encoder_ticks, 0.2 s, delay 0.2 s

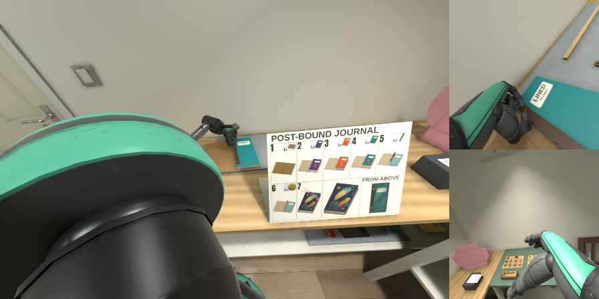R joints 84 118 -32 118 102 -59 72, 379 -427 569, 67 43 -60, 67 -70 24, 96, tips 15 -12 123, 21 106 124, 4 106 125, -13 107 122, -28 104 102. L joints -10 47 30 88 48 -54 12, 430 607 26, 12 -9 -99, -86 -52 -6, 2, tips 17 -34 106, 18 -59 107, 7 -44 64, -10 -40 58, -21 -40 52. Torso joints 270. Base. Head 58 38. Camera 88 73 532, 36 67 -65, 84 -53 -8
3001,3389,1684,3396,3203,1374,2870,96,15,-12,123,21,106,124,4,106,125,-13,107,122,-28,104,102,1936,2579,2384,3051,2594,1429,2187,2,17,-34,106,18,-59,107,7,-44,64,-10,-40,58,-21,-40,52,270,0,0,2048,2707,2480

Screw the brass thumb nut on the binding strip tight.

3000,3389,1685,3396,3202,1374,2871,96,15,-12,123,21,106,124,4,106,125,-13,107,122,-28,104,102,2122,2684,2269,2743,3042,1284,1465,0,18,-37,104,19,-54,105,7,-44,63,-10,-41,57,-21,-41,51,270,0,0,2048,2706,2480
